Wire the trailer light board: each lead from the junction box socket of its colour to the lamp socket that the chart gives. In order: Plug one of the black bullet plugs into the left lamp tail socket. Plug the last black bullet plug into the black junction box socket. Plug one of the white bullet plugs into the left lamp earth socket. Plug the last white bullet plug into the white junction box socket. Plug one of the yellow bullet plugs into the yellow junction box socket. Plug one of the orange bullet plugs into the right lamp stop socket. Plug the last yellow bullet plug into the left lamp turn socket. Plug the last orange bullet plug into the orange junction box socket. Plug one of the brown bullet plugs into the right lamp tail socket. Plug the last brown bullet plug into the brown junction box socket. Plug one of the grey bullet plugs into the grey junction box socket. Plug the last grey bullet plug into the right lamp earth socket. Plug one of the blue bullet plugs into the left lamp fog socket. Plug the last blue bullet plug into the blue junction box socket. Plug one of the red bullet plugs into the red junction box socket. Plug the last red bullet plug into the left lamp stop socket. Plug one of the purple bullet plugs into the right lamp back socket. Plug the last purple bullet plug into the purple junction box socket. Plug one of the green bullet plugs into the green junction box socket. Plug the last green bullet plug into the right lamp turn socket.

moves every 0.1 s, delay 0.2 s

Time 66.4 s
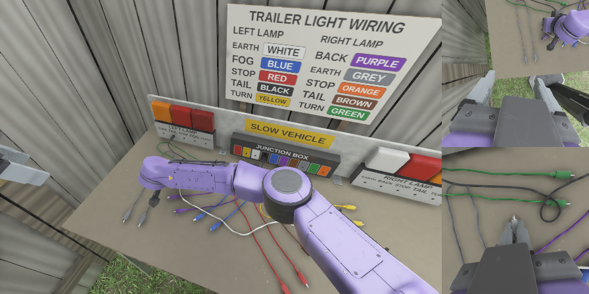C546 R465652356516586548595500468011e533586302 L400582315521593531583500445080e366583236 E500546

hold
R501499500
R500494497
R498487494500500500504
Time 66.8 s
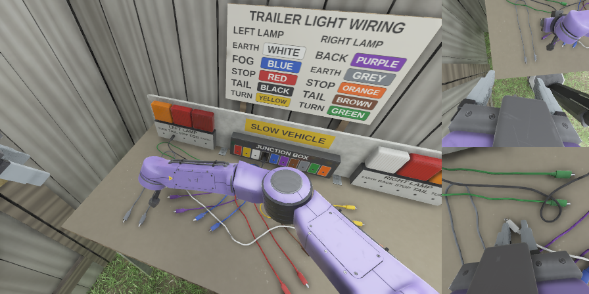C546 R465652356516586548595500468023e533586302 L400582315521593531583500445080e366583236 E500546

R497478491
R497470491500500500503
R499471496
R501477502
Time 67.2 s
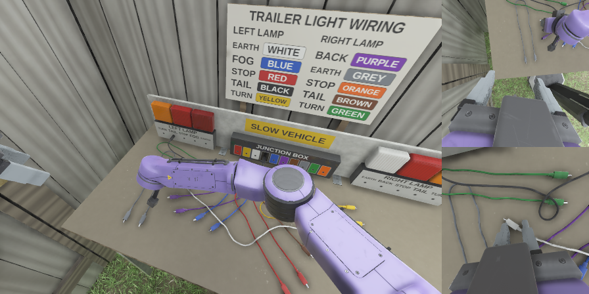C546 R465649355516586548595500468027e534584303 L400582315521593531583500445080e366583236 E500546

R502487505
hold
hold
hold
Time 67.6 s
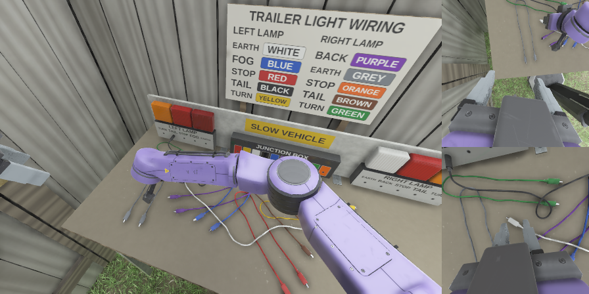C546 R465641355516586548595500468030e535579304 L400582315521593531583500445080e366583236 E500546

hold
R499490497
R499478494
R499462491502496499500e508480504
R500453488505491499500
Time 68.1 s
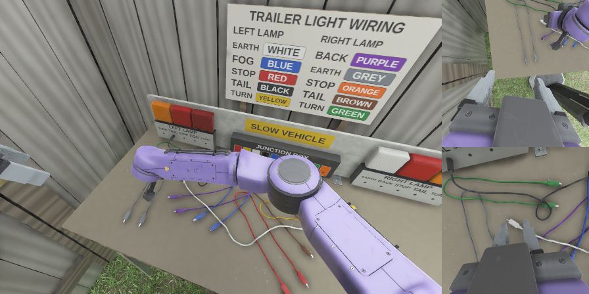C546 R465640355516586548595500468030e535578304 L400582315521593531583500445080e366583236 E500546

R502454487510482498500
R505461488515474498500
R507469489519467498500
R507474489521463500500
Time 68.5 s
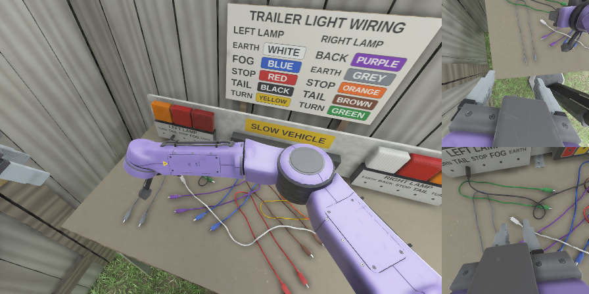C546 R464627352513584553597500476030e539571305 L400582315521593531583500445080e366583236 E500546

R506476488522461502500e560493506
R506476486522460504500e565501503
R505476484522460507500e569509499
R505475482521460510500e572517494
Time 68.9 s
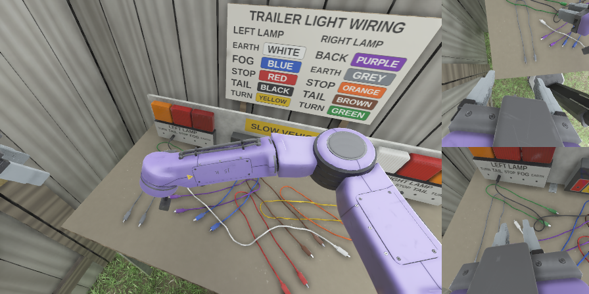C546 R466617348489570571599501515030e555565308 L400582315521593531583500445080e366583236 E500546

R504476481519461512500
R504478482516464512500
R504483485512471511500
R503488489508479508500
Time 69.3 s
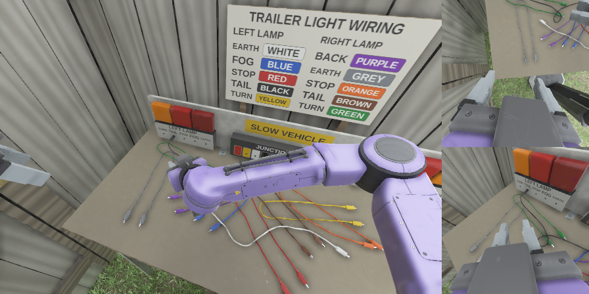C546 R468610343450549572582500557030e578570307 L400583315521593531583500445080e366583236 E500546

R501493494505488505500
hold
hold
hold
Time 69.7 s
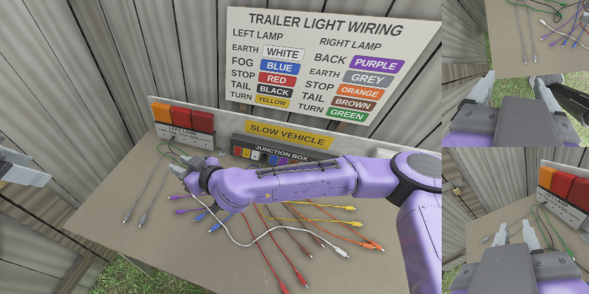C546 R469606339428535560564500577030e591575303 L400583315521593531583500445080e366584235 E500546

hold
R501499500
R503497502501499501500e502495499
R506493504503498502500e508491497
R511488507506495502500e514481493
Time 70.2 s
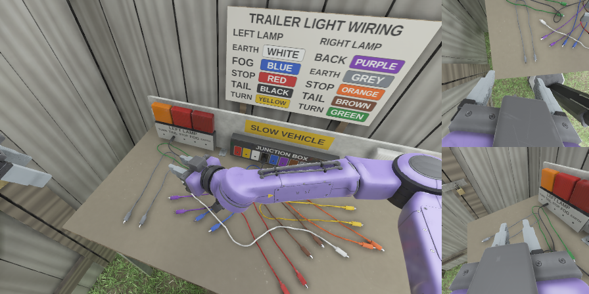C546 R469606339427534559563500578030e592575302 L400583315521593531583500445080e366583236 E500546

R517483509508493503500e519475489
R525479509510490502500e525467483
R532478507509488501500e532462476
R540478503508485499500e534460469
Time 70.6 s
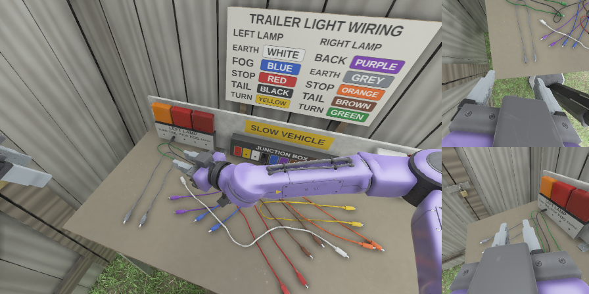C546 R473602341423528557558496581030e596571300 L400583315521593531583500445080e366584235 E500546

R548481498505484496500e538460461
R556487493502483492500e540464454
R564493488498485489500e539469448
R569499483494487486500e538476444
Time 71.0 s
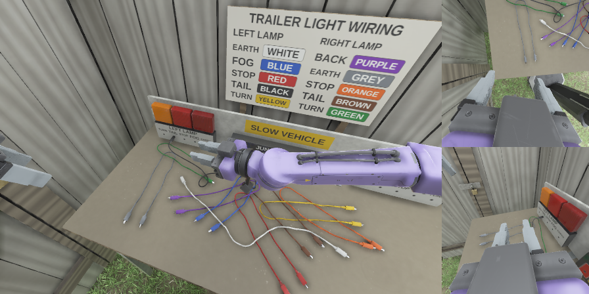C546 R486595342415525546545488589030e607558291 L400583315521593531583500445080e366583235 E500546

R573505479491489483500e535484443
R573511477488492481500e531493445
R571516477487496480500e527501449
R566518477487498481500e522507455
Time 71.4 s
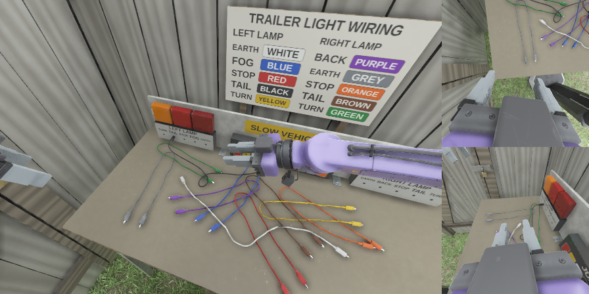C546 R508594336414540532529487595030e619550274 L400583315521593531583500445080e366584236 E500546

R559519478488500482500e518511461
R551517481489501484500e514514469
R540515485491502487500e510511476
R530512489493502490500e507509483
